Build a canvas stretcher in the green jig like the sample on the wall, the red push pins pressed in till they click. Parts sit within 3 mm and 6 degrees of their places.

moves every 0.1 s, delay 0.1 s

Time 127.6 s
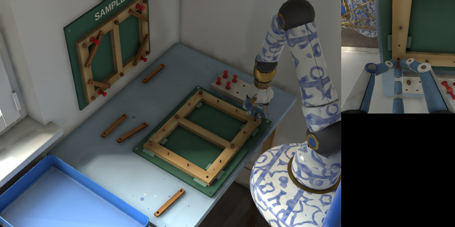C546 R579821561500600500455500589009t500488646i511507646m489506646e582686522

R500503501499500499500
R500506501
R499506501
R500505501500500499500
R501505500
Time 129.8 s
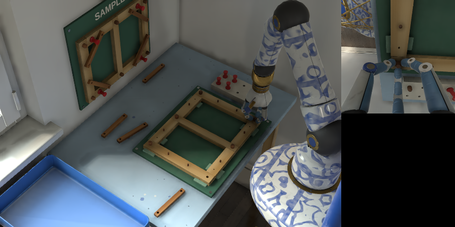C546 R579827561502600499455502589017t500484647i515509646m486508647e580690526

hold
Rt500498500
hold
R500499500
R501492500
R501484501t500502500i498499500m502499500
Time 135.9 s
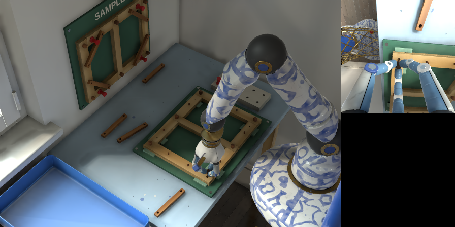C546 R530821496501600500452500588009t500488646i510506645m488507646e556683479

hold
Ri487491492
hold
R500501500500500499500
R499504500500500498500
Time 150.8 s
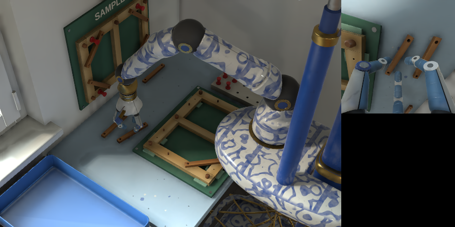C546 R463828553502600501435501576035t500474646i522513646m477513647e511706525

hold
hold
R500507500
R500513500
R500513500
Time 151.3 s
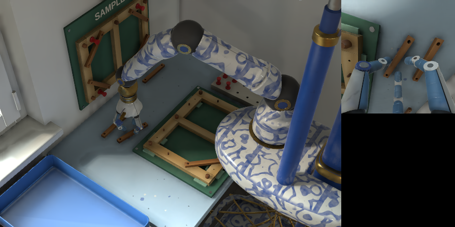C546 R463831553501600501435500576036t500474646i522513646m477513647e510708526

R500509500t500502500i498499500m503498499
R500505500t500505500i496498500m505497499
hold
Rt500505500i496498500m504498500
Rt500504500i497498500m503498500
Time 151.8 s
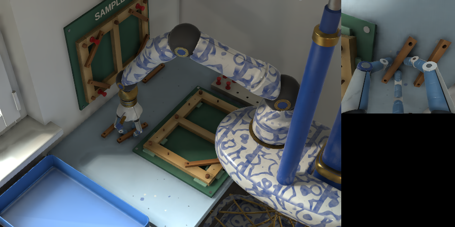C546 R463835553501600501435500576029t500478646i519511646m481511646e509710527

Rt500505500i497498500m503498500
Rt500502500i496498500m504498500
Rt500499500i496498500m499500500
Rt500499500i496497500
Ri496497500
Rt500507498i494496497m507496497
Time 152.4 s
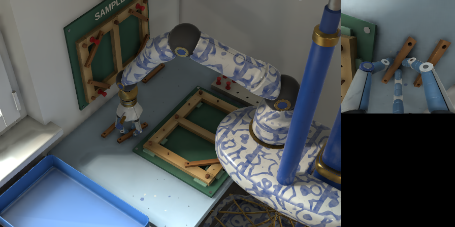C546 R463835553501600500435500576023t500479647i515509647m483510646e509710527

Rt500517492i483490489m520488489
Rt500526486i474484480m530483480
Rt500526485i474483478m527483479
Rt500527485i481483483m521484483
Rt500526485i479484482
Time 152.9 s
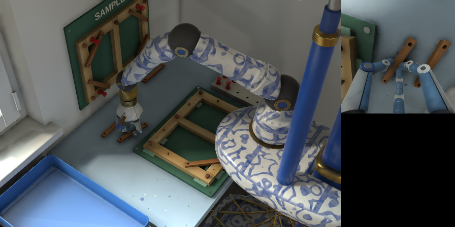C546 R463835553501600500435500576009t500481646i505508642m494508642e509710527

hold
hold
R500495500
R501489500500498500500
R505479497500491500500
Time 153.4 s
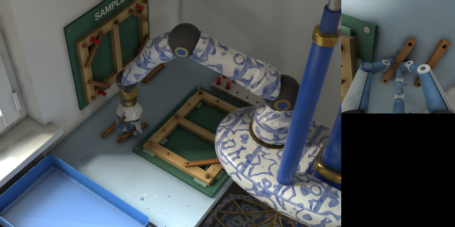C546 R463833553501600501434500576009t500482646i505508643m495508642e510708526

R510471494499483500500
R521472488499475500500
R530479483500470499500
R535488480500467499500
R536496479499467499500
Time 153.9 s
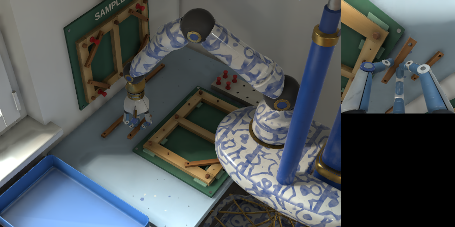C546 R473821547501600500409501542008t500482646i505508643m495508642e521693526

R537499479499467498500
R537501479500469498500
R531504482500476499500
R522506487500485499500
R512505493500493499500
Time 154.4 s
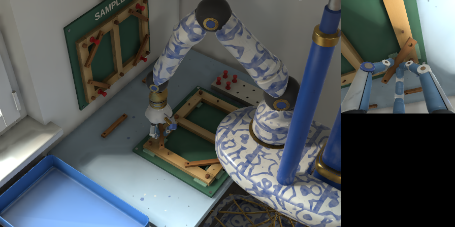C546 R491821536502600500400502491008t500482646i505508643m495508642e528687526

hold
hold
hold
R500504499
R499507498501500500500
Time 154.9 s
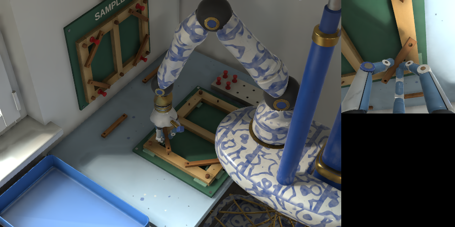C546 R494822534503600500401503485008t500482646i505508643m495508642e527687525

R499507499
R500505500
R500505500
R500505500
R500505500
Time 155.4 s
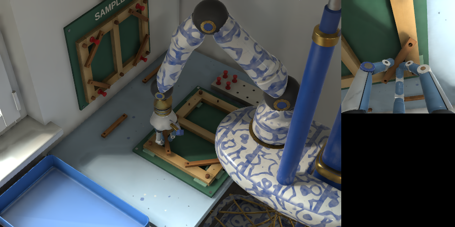C546 R493826534503600501401503485008t500482646i505508643m495508642e525689525

R501504500
hold
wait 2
R500500500
Rt500520490i484487487m515487488
R500499500t500507497i494495496m506495496
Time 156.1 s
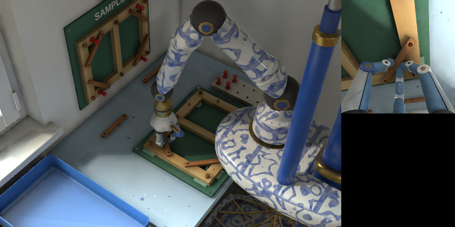C546 R494827534503600501401503485008t500482646i505508643m495508642e524690525

Rt500499500i501500500m499500500
Rt500499500i501501500m499501500
R500500500t500499500i501501500m499501500
Rt500498500i501501500m498501500
Rt500495500i507503501m493503501
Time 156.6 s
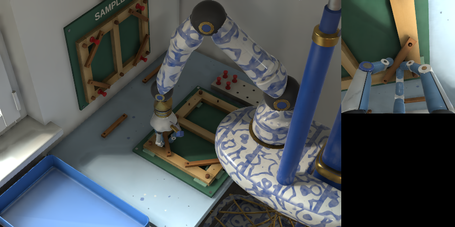C546 R494827534503600501401503485014t500479647i507509643m493509643e524689525

Rt500492499i512504502m489504502
Rt500494500i513503503m488503503
Rt500498500i510502502m490502503
R500499500
R500493500i505501501m496501501
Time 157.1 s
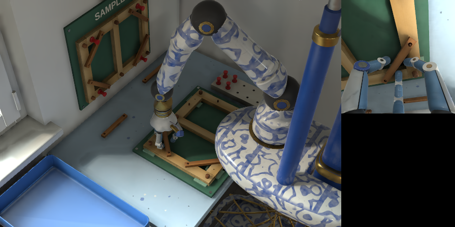C546 R494827534503600501401503485034t500472646i519512646m480513646e524689525

R499487501t500502500m498500501
R492483505500503500500i501500500
R482482510500508500500t500501500
R468488518500514500500
R456495524500519501500
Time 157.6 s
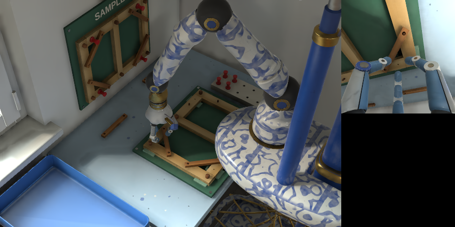C546 R488819537503600501400503493036t500474646i523513646m477513647e528686525

R450500528500522501500e477523504
R448503529500525501500i500500501
R448505528500525501500
R450506529500524502500
R454510526500521502500
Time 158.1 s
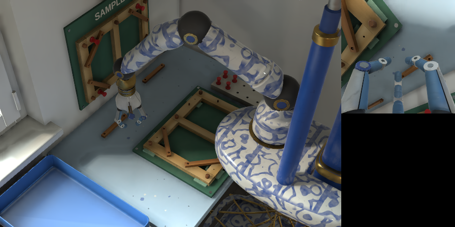C546 R457821555502600500409502541036t500474646i523513647m477513647e513704529

R462514522501517502500
R475518514501512502500
R486520508500507501500
R495513503500503501500
R499505501
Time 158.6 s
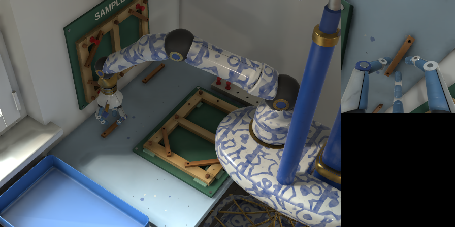C546 R445829562501600500419501558036t500474646i523513647m477513647e506720533

hold
R500500500
R499501500
R500507500
R500512500
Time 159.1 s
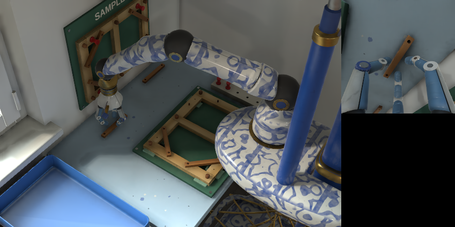C546 R445831562501600500419501558036t500474646i523513647m477513647e505721533

R500512500
R501509499t500502501i497498500m503498500
R500504500t500504501i495497500m505497500
R500502500t500505500m505497500
Rt500506500i495497500m505497500
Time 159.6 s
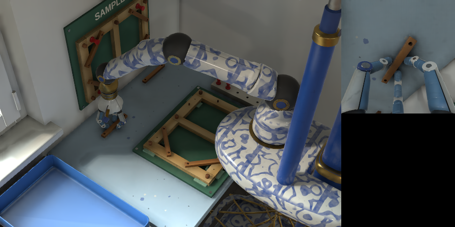C546 R445835562500600500419500558029t500477647i519511647m480511647e504723533

Rt500506500i495497500m505497500
Rt500506500i495497500m505497500
Rt500500499i494497499m501500499
Ri494496499m500500499
Ri494496499
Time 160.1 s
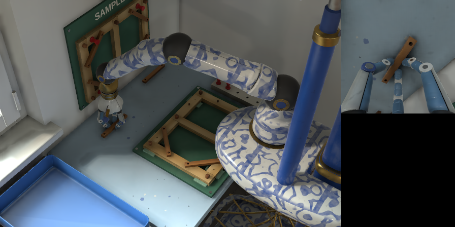C546 R445835561500600500419500558022t500480647i514509647m483510647e504723533

Rt500507498i494496497m506496497
Rt500518493i484490490m519489490
Rt500527486i475484480m528483480
Rt500527484i473481476m528483478
Rt500528484i479482481m519483484
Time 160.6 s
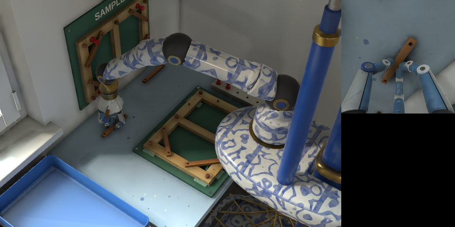C546 R445835561501600500419501558009t500482647i505508643m494508642e504723533

Rt500527484i478482480m521484482
hold
hold
R500496501
R501489501
R504480501500502500500
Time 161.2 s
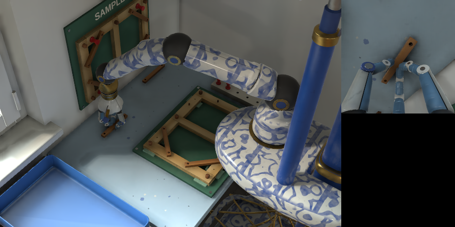C546 R445834561501600500419501558009t500482646i505508643m494508642e504723533

R510473502500505500500
R523472506500508500500
R538475510500510499500
R549483514500512499500
R554492516500514499500
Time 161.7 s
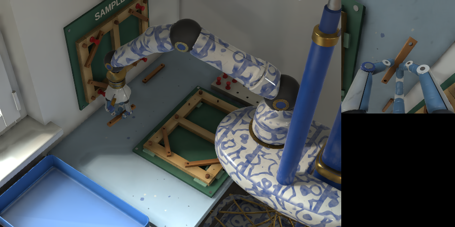C546 R458820565500600500427500569009t500482646i505508643m494508642e514704533

R555496516499515499500
R557497516499516499500
R558498516500516499500
R555498516500516499500
R555497516499516499500
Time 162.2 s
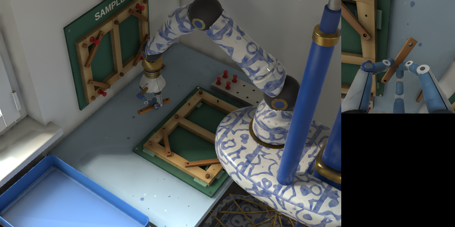C546 R486818572500600500448500585008t500482646i505508643m494508642e524693537

R556497516499515499500
R555498516499514499500
R553498516500513499500
R549501515500511499500
R542505512500509499500
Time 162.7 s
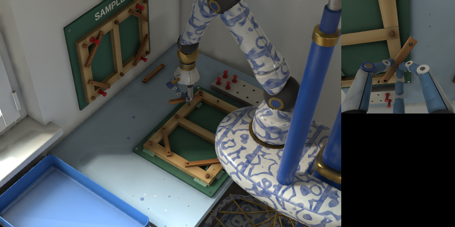C546 R517817581500600499474501597008t500482646i505508643m494508642e538684544

R529511509500506499500
R516515505500504499500
R507510502e495507506
hold
hold
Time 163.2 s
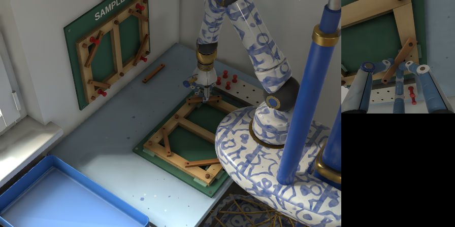C546 R531822585501600498485502599008t500482646i505508643m494508642e541686551

R500500500
hold
R500503500
R499506500
R499506500
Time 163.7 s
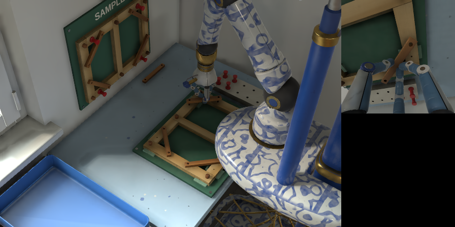C546 R531824585501600498485502599008t500482646i505508643m494508642e540687552

R500505500500499500500
R500505500
R500505500
R500505500
R501504500
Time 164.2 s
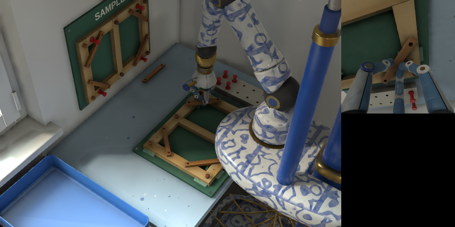C546 R531826585501600498484502599008t500482646i505508643m494508642e540688554

hold
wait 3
R500500501t500521490i483486486m516487488
Rt500507497i494495496m506495496
R500500500t500499500i501500500m499500500
Rt500499500i501501500m499501500
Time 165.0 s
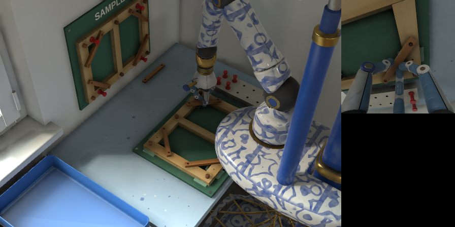C546 R531827585501600498484502599009t500482646i505508643m494508642e539689555

R500500500t500499500i501501500m499501500
Rt500498500i502501500m498501500
Rt500495500i507503501m494502501
Rt500492499i512504501m489503502
Rt500494500i513503502m488503503
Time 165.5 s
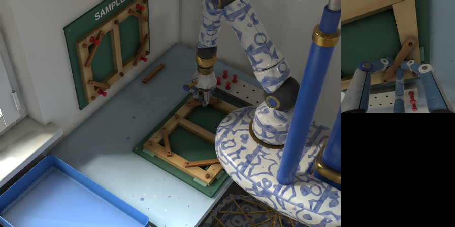C546 R531827585501600498484502599022t500475647i512512644m488511644e539689555

Rt500498500i510502502m490502503
R500499500
R500493500i504500501m496501501
R499487501t500501500m498500501
R495482509500497499500i501500500m499500500
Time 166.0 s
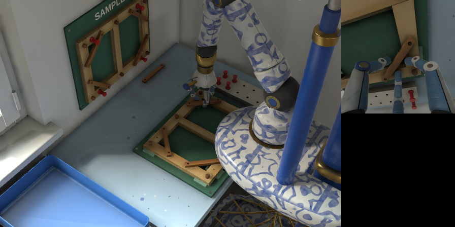C546 R531824585501600498484502599036t500473647i522513646m478513646e540687552

R489481520501494500500
R480488535502489501500
R473495547503485501500
R470500553504483501500
R469502554504481502500
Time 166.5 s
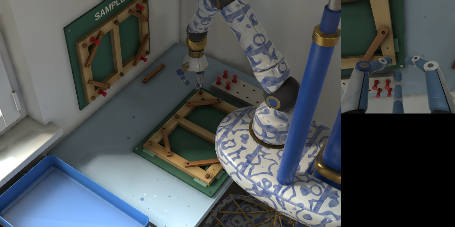C546 R521819602501600501465499594036t500474647i522513646m478513646e539689554

R468503556504479503500
R468504556504479503500
R468504555504480503500
R469505555504481504500
R472508551504484504500
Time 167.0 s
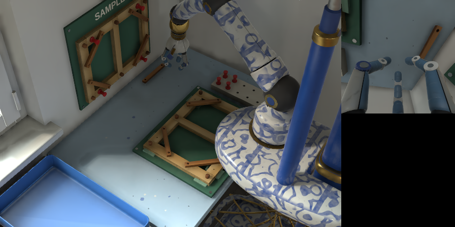C546 R502821636495600506430492571036t500474647i522513646m478513646e535710573

R476513544503487504500
R483519529502490503500
R491522516502494502500
R496514506
hold
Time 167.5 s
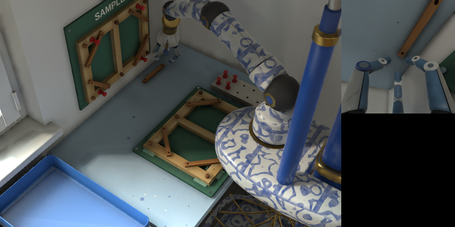C546 R494830650490599508420487559036t500474647i522513646m478513646e535729582

R500500500500500501500
hold
hold
R500506501
R500512501500499501500
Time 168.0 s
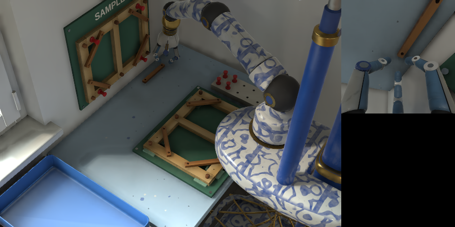C546 R494831650489599508420487559036t500474647i522513646m478513646e535730582

R499512500
R500508499
R501504499
R503502499
R507502497
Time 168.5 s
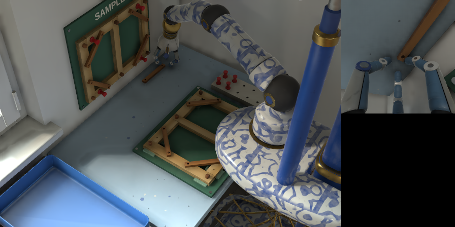C546 R495834650489599508420486558034t500476646i522513646m478513646e536731583

R511502496
R513501495
R513501495t500495502
R514501495
R513500496t500494502
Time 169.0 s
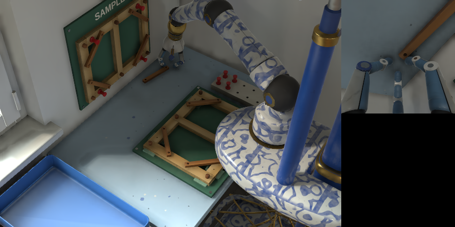C546 R501834648488599508420486558034t500477645i522513646m478513646e538725583

R507493498t500493502
R501486498499502499500t500494502
R493486491497508496500t500499500
R486491483494515493500t500503499
R485498482494515493500
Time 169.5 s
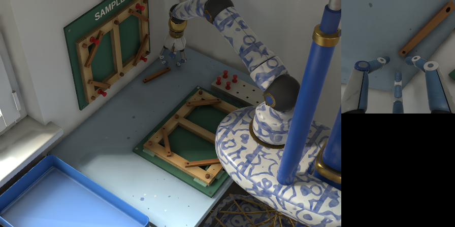C546 R500829643494600504427493568037t500471647i522513646m478513646e535723579

R488502485495512494500
R493502491497507497500
R498501497499502499500
hold
hold
